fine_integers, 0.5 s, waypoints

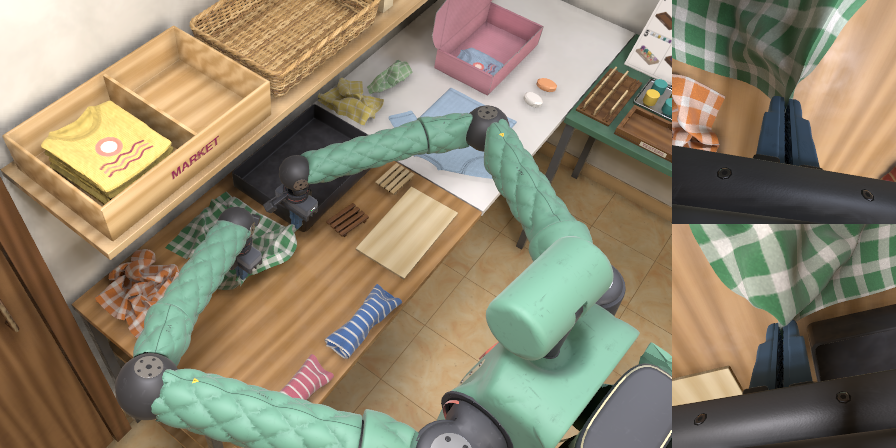R 815 -124 933, 1 0 -100, 100 7 1, 3. L 799 92 934, 1 0 -100, -100 -9 -1, 2. Base. Camera -25 700 2474, 39 -46 -80, -73 -68 4
81456,-12448,93342,21412,22904,99,253,79909,9241,93361,-23099,21196,-86,249,0,0,0

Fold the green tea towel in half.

74664,-13263,99880,21573,22790,71,213,73432,9349,99999,-22927,21482,20,41,-2,-4,-5
